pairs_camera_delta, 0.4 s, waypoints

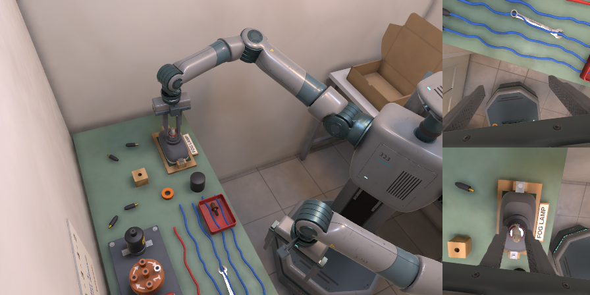R -189 -66 1291, -9 63 77, 93 -23 29, 36. L 190 325 963, -8 63 77, -76 -54 36, 128. Base. Camera 1096, 9 -63 -77

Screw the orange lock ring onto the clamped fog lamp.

R: position x=+3 y=-14 z=-26 rotation rx=+0.1 ry=-0.6 rz=-0.8 | L: position x=+1 y=+0 z=+0 rotation rx=+0.0 ry=-0.1 rz=+0.0 | base forward=+0 left=+0 turn_left=+0.0
